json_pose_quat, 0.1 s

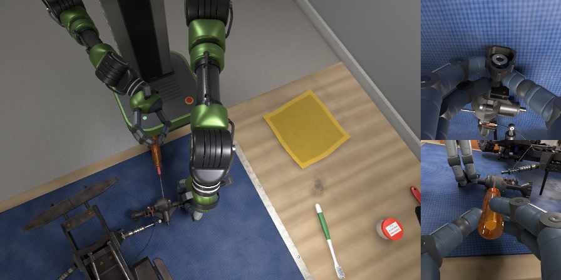R 571 -151 53, 98 -19 -10, -16 -95 26, 8, tips 0 -15 145, 12 7 145, -12 13 145. L 744 -137 27, -15 -28 -95, 98 -14 -12, 10, tips 0 19 144, 12 -10 146, -12 -6 146. Camera 847 -165 722, -30 21 -93, 44 90 6
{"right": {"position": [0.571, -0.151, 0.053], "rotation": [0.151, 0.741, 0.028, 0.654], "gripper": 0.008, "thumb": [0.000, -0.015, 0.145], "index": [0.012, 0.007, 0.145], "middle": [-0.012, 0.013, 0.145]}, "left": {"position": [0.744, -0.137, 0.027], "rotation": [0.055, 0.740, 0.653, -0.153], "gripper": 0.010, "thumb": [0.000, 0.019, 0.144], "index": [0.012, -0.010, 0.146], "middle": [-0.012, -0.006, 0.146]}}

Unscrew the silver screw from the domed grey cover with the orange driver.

{"right": {"position": [0.573, -0.153, 0.053], "rotation": [0.148, 0.741, 0.031, 0.654], "gripper": 0.000, "thumb": [0.000, 0.010, 0.133], "index": [0.012, -0.010, 0.136], "middle": [-0.012, -0.012, 0.131]}, "left": {"position": [0.744, -0.136, 0.027], "gripper": 0.000, "thumb": [0.000, -0.004, 0.134], "index": [0.012, 0.014, 0.133], "middle": [-0.012, 0.013, 0.135]}}
